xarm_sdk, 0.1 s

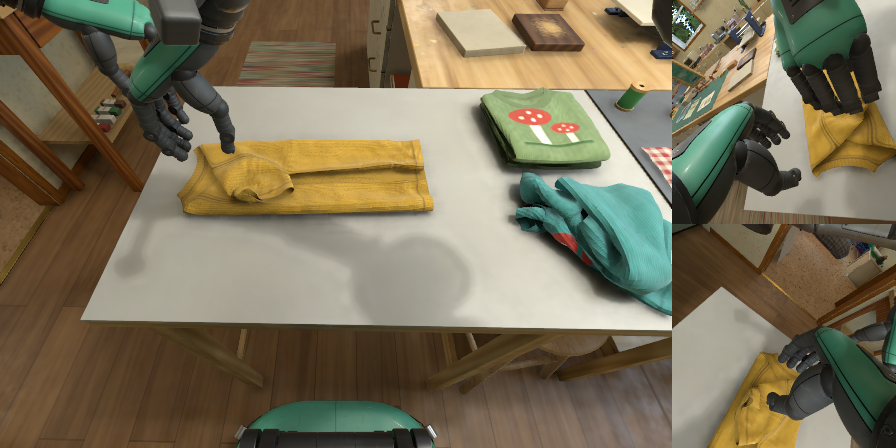R 442 161 984, 0 -11 -99, 0 99 -11, 43, tips 15 18 124, 21 75 126, 4 76 125, -12 76 122, -28 78 109. L 550 241 987, 4 -11 -99, -32 94 -12, 42, tips 15 -18 124, 21 -76 126, 4 -75 125, -13 -77 121, -27 -78 109. Base. Head 0 46. Camera 152 0 1242, 56 0 -83, 0 -100 0
right.set_servo_cartesian([441.9, 161.2, 984.1, -173.8, 0.1, 180.0])
right.set_gripper_position(379)
right.move_thumb(14.7, 18.0, 124.3)
right.move_index(21.0, 75.4, 125.5)
right.move_middle(4.1, 76.0, 125.4)
right.move_ring(-12.4, 76.2, 121.8)
right.move_little(-27.5, 77.9, 109.2)
left.set_servo_cartesian([550.1, 241.1, 987.5, -173.1, 0.3, -161.4])
left.set_gripper_position(374)
left.move_thumb(14.7, -18.2, 124.4)
left.move_index(20.8, -75.5, 125.6)
left.move_middle(3.6, -75.4, 124.9)
left.move_ring(-12.7, -76.5, 121.3)
left.move_little(-27.4, -78.4, 109.1)
base.move(0.0, 0.0, 0.0)
head.move(-0.1, 45.9)

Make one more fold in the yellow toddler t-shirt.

right.set_servo_cartesian([441.2, 185.3, 969.7, -174.0, 0.3, 179.9])
right.set_gripper_position(377)
right.move_thumb(14.9, 18.3, 124.3)
right.move_index(21.0, 75.5, 125.5)
right.move_middle(4.1, 75.4, 125.4)
right.move_ring(-12.3, 75.9, 121.7)
right.move_little(-27.5, 78.1, 109.2)
left.set_servo_cartesian([555.1, 239.9, 975.0, -172.6, 0.2, -169.4])
left.move_thumb(14.8, -17.9, 124.4)
left.move_index(20.8, -75.6, 125.6)
left.move_ring(-12.7, -76.6, 121.2)
left.move_little(-27.3, -78.6, 109.1)
